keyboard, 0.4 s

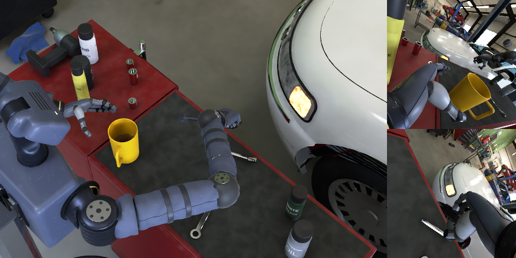R 133 1696 1143, 25 96 -8, 33 0 94, 19, tips 16 23 106, 17 71 108, 6 44 74, -10 40 66, -22 39 60. L -298 1680 1173, 78 31 -55, -58 0 -81, 96, tips 15 20 119, 21 -114 120, 4 -114 121, -13 -114 117, -29 -112 97. Camera 1791, 1 83 56, 100 -1 0

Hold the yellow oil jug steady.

L> d3 f8 s2 little 0 1 0
